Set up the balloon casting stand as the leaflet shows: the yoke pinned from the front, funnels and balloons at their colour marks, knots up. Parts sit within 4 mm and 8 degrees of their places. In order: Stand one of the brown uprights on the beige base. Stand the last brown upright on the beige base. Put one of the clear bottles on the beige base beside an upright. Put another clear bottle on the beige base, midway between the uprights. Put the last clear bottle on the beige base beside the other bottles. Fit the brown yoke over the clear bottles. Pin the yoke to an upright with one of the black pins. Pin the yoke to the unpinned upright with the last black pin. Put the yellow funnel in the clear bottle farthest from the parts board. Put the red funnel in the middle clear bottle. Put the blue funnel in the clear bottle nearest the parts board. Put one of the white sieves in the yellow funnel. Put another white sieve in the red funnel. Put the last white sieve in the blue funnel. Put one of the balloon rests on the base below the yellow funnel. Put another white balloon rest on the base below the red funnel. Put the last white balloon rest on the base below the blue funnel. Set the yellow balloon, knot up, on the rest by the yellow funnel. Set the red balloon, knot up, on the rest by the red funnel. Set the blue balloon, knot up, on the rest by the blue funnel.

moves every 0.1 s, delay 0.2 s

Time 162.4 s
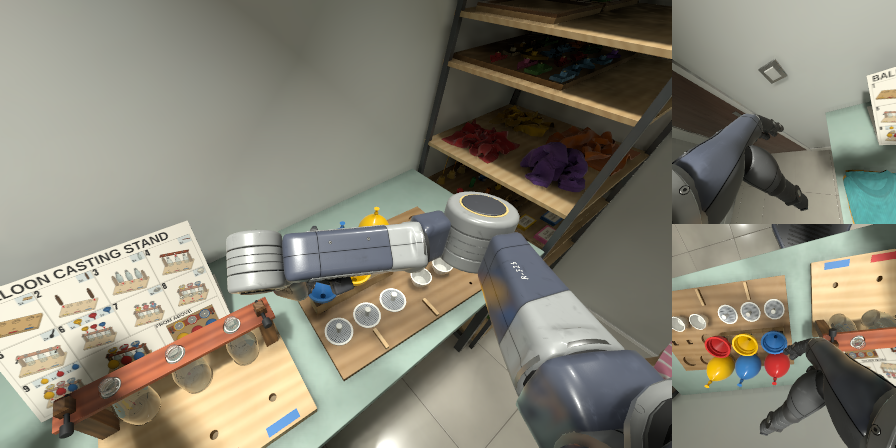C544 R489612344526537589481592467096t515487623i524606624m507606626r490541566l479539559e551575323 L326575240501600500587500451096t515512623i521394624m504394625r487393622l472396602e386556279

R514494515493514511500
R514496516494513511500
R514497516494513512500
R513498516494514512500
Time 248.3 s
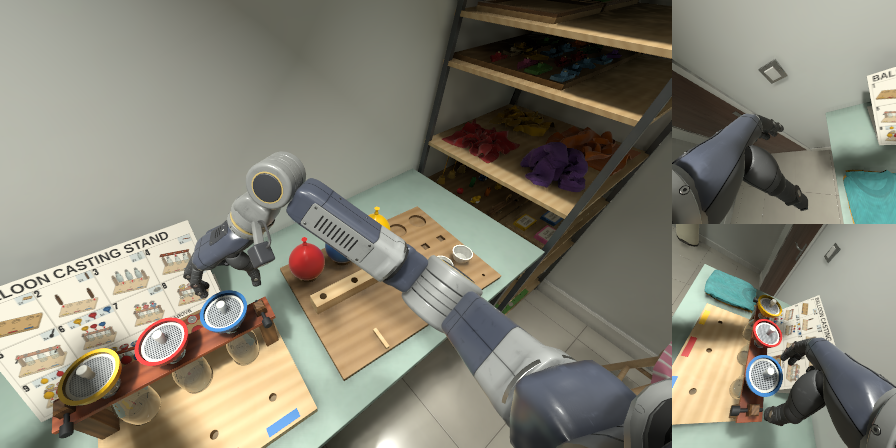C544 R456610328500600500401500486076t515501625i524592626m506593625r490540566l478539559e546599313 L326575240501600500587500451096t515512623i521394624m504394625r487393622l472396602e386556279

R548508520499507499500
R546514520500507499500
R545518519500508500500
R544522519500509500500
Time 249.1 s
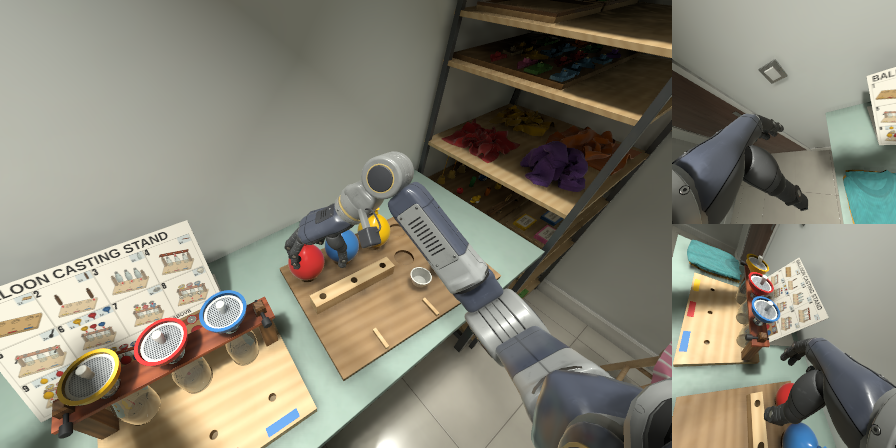C544 R496621346500600499400500509076t515501625i524592626m506593625r490540566l478539559e569612301 L326575240501600500587500451096t515512623i521394624m504394625r487393622l472396602e385556279

R541527517500508500500
R542526518500508500500
R543526518500509500500
R543525518500509499500
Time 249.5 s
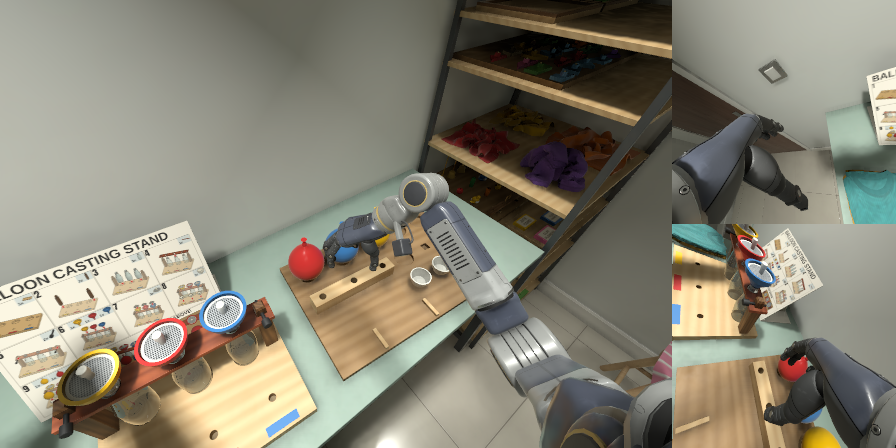C544 R514634355499600500402500522076t515501625i524592626m506593625r490540566l478539559e576617292 L326575240501600500587500451096t515512623i521394624m504394625r487393622l472396602e385556279

R543525518500508499500
R543525518501507500500
R543525518501507500500
R542524517500507500500
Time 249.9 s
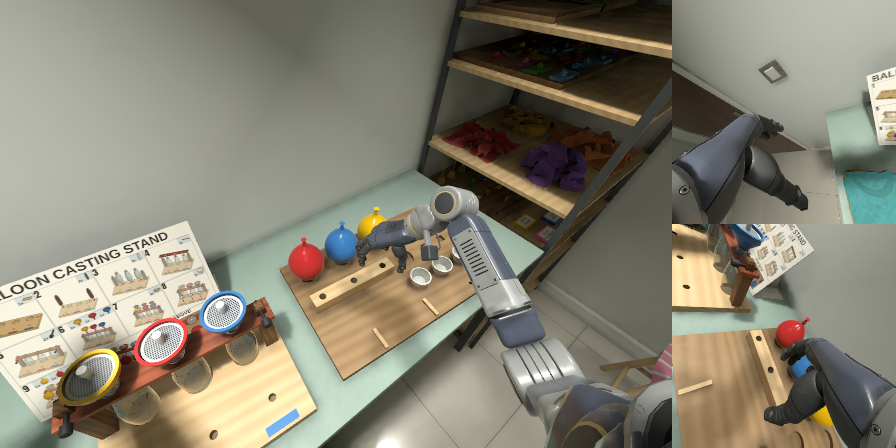C544 R532645363500600499406500534076t515501625i524592626m506593625r490540566l478539559e579618288 L326575240501600500587500451096t515512623i521394624m504394625r487393622l472396602e385556279

R542524517500507500500e509495502
R538522516501506499500e509494504
R531518513501504499500e505494505
R523514509501503500500e502494505
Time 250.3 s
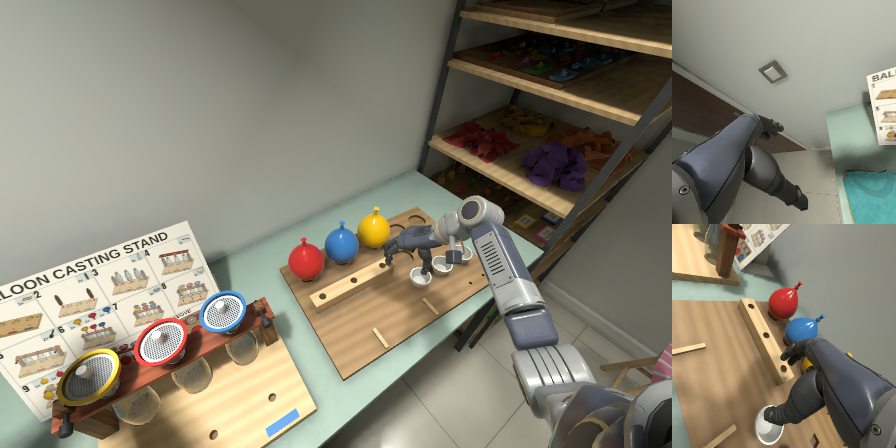C544 R550656371500600499410500544076t515501625i524592626m506593625r490540566l478539559e582616288 L326575240501600500587500451096t515512623i521394624m504394625r487393622l472396602e385556279

R516511506500502500500
R510508503500502500500
R504507501
R502506500
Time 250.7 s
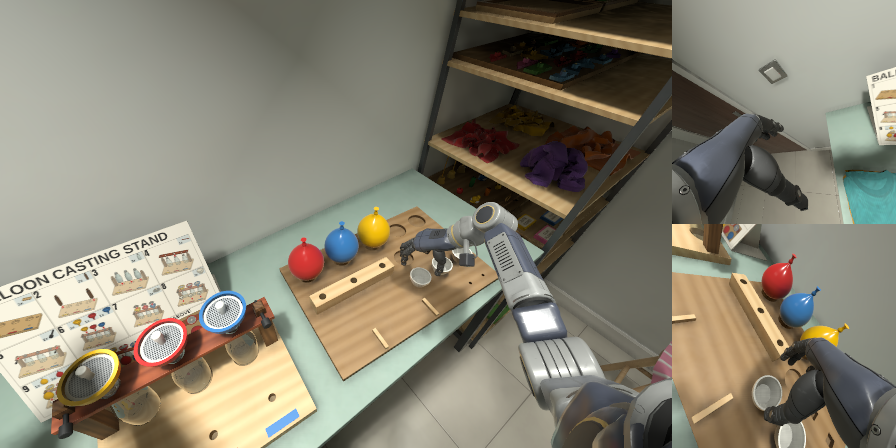C544 R559663375500600499412500547076t515501625i524592626m506593625r490540566l478539559e583615290 L326575240500600500587500451096t515512623i521394624m504394625r487393622l472396602e385556279

R501505499
hold
R500501499
hold
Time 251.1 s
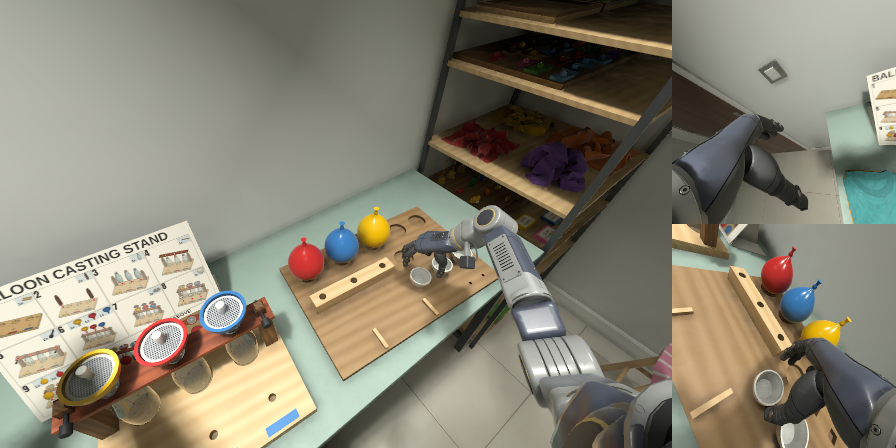C544 R560665375500600500412500548076t515501625i524592626m506593625r490540566l478539559e582615289 L326575240500600500587500451096t515512623i521394624m504394625r487393622l472396602e385556279

hold
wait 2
R501508499
R502516499
R501518499
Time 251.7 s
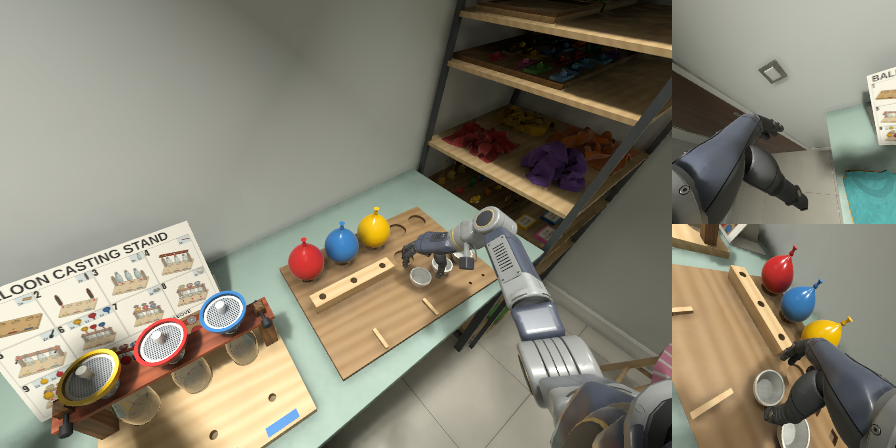C544 R560666375500600500412500548076t515501625i524592626m506593625r490540566l478539559e582615290 L326575240500600500587500451096t515512623i521394624m504394625r487393622l472396602e385556279

R500515499
R501509499
hold
hold
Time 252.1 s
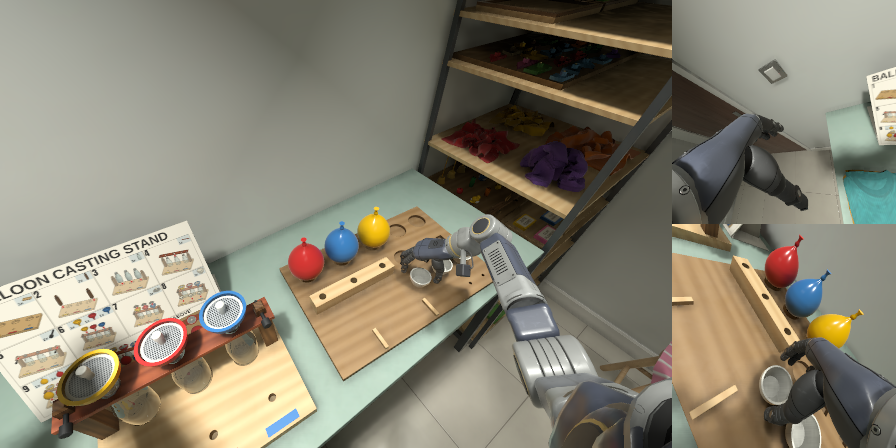C544 R560673375500600500412500548076t515501625i524592626m506593625r490540566l478539559e581616290 L326575240500600500587500451096t515512623i521394624m504394625r487393622l472396602e385556279

hold
Rt500503500i500497500m500496500
Rt500504500i500496500m500495500
Rt500504500m500495500
Rt500504500i500496500m500495500
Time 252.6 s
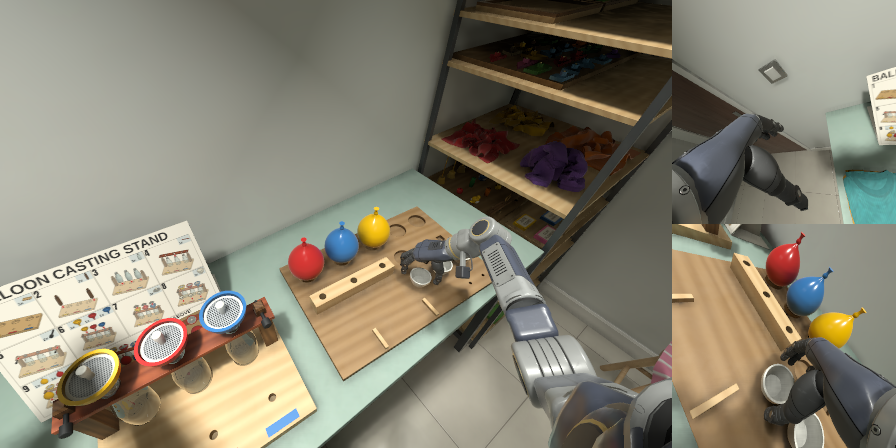C544 R560673375500600500412500548073t515503625i524590626m506590625r490540566l478539559e581616290 L326575240500600500587500451096t515512623i521394624m504394625r487393622l472396602e385556279

Rt500504500i500496500m500495500
Rt500504500i500496500m500495500
Rt500504500i500496500m500495500
Rt500504500i500496500m500495500
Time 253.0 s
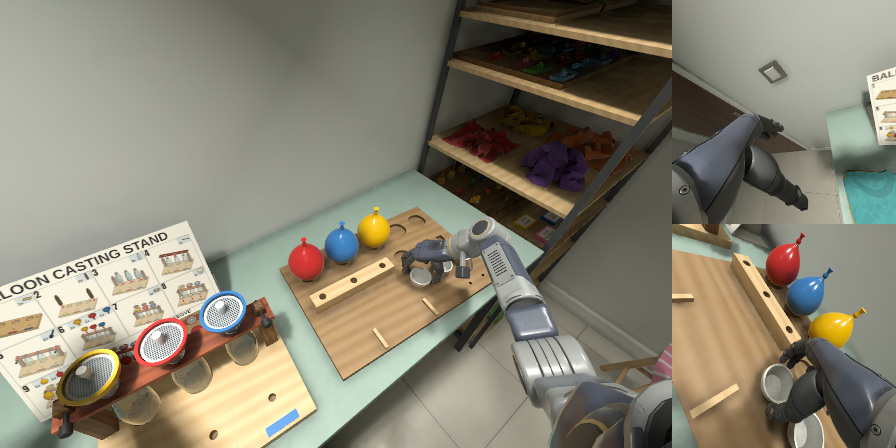C544 R560673375500600500412500548062t515508625i524585626m506584625r490540566l478539559e581616290 L326575240500600500587500451096t515512623i521394624m504394625r487393622l472396602e385556279

Rt500504500i500495500m500495500
Rt500499500i500495500m500499500
Rt500501500i499500500
Rt500507499i499499499m500497499r500500499
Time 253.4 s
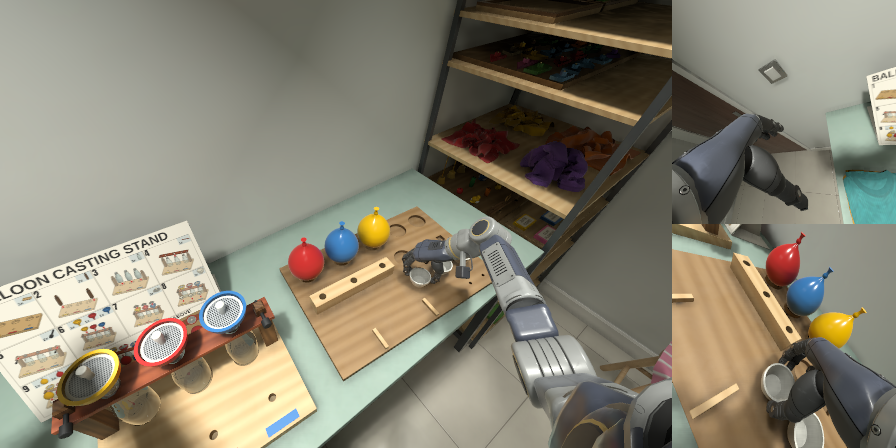C544 R560673375500600500412500548055t515510625i524581626m506579626r490540566l478539559e581616290 L326575240500600500587500451096t515512623i521394624m504394625r487393622l472396602e385556279

Rt501514499i499496499m500494498r500500497l501500497
Rt501516498i500493499m500492498
R500498499t501514499r500500497
R500490499t501515499i500492500m500491499r500500497l500500498
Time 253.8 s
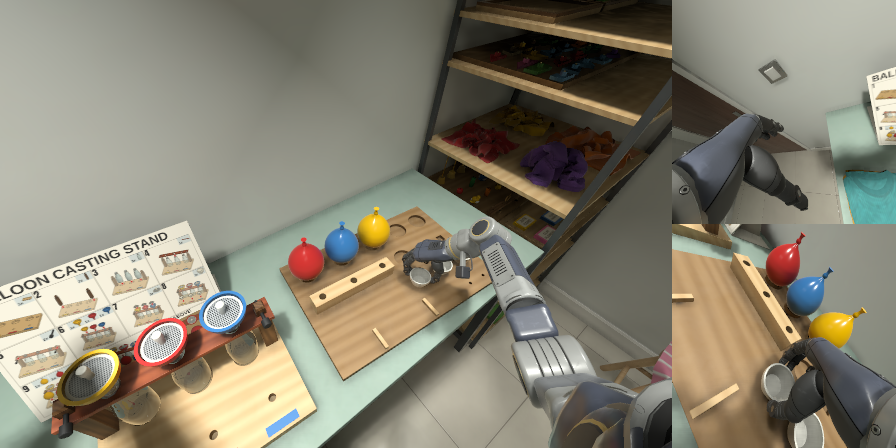C544 R560673375500600500412500548053t515511624i524580625m506579625r490540564l479540558e581616290 L326575240500600500587500451096t515512623i521394624m504394625r487393622l472396602e385556279

R499483497l500500498
R494483491r500500497l500501498
R486486483
R477487473i499493499m500492498r500501497l500501498
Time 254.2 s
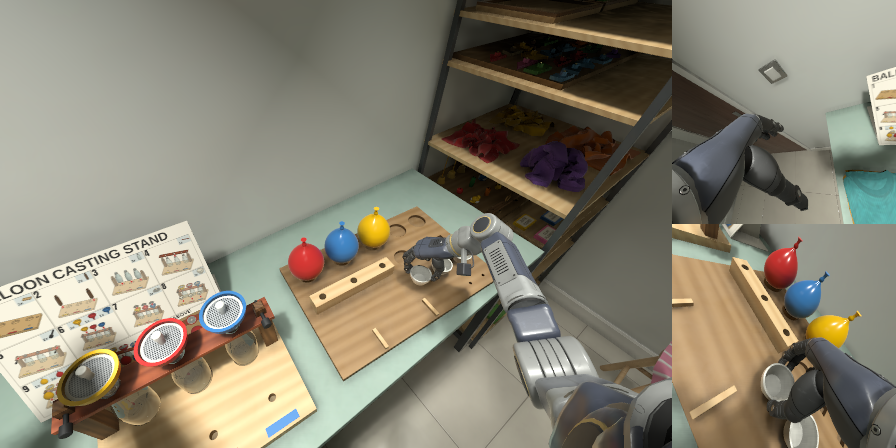C544 R560669375500600500412500548053t515511624i524579626m506578626r490540561l479540555e581617288 L326575240500600500587500451096t515512623i521394624m504394625r487393622l472396602e385556279

R471487467
R467488463e491519471
R466488462t500516498m500493498r499501499l500501498e489517472
R465489462e485516473
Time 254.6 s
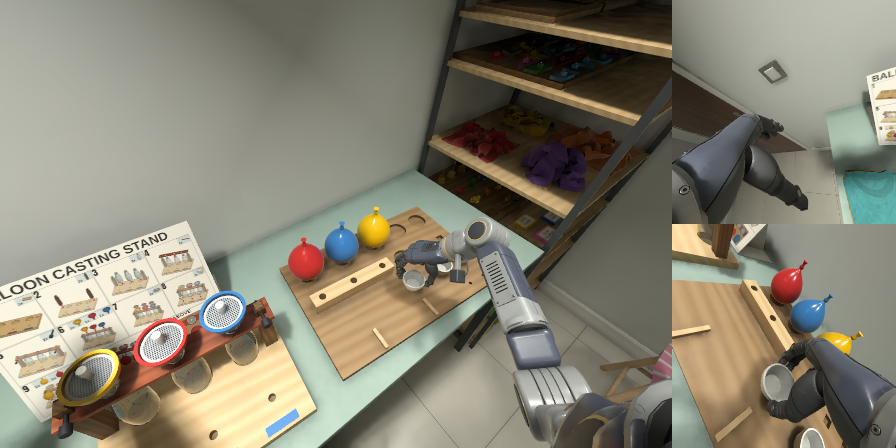C544 R549663363500600500412500548053t515511625i524579625m506578625r490541558l478541553e578625276 L326575240500600500587500451096t515512623i521394624m504394625r487393622l472396602e385557279

R465489462
R464490461t501516498r500501499
R464490462500499500500
R464491463
